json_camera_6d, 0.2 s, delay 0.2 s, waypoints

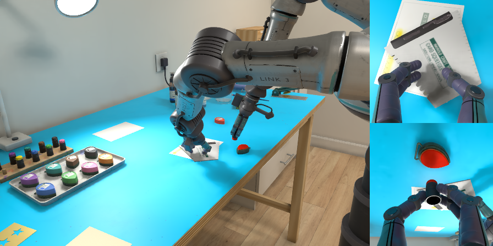R 140 23 832, -31 84 44, -31 35 -88, 10, tips 0 -10 95, 8 11 96, -8 11 96. L 35 73 822, 17 52 84, 91 24 -33, 23, tips 0 18 96, 8 -17 96, -8 -17 96. Camera 377, -3 -93 -36
{"right": {"position": [0.140, 0.023, 0.832], "rotation": [0.896, 0.415, -0.156, -0.315, 0.347, -0.883], "gripper": 0.010, "thumb": [0.000, -0.010, 0.095], "index": [0.008, 0.011, 0.096], "middle": [-0.008, 0.011, 0.096]}, "left": {"position": [0.035, 0.073, 0.822], "rotation": [0.369, -0.822, 0.433, 0.914, 0.238, -0.328], "gripper": 0.023, "thumb": [0.000, 0.018, 0.096], "index": [0.008, -0.017, 0.096], "middle": [-0.008, -0.017, 0.096]}}

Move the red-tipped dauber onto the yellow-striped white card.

{"right": {"position": [0.078, 0.012, 0.870], "rotation": [0.890, 0.430, -0.150, -0.315, 0.344, -0.884], "gripper": 0.000, "thumb": [0.000, 0.001, 0.090], "index": [0.008, 0.003, 0.093], "middle": [-0.008, 0.003, 0.093]}, "left": {"position": [0.035, 0.074, 0.823], "rotation": [0.371, -0.821, 0.435, 0.914, 0.238, -0.330], "gripper": 0.025, "thumb": [0.000, 0.019, 0.097], "index": [0.008, -0.017, 0.097], "middle": [-0.008, -0.017, 0.097]}}
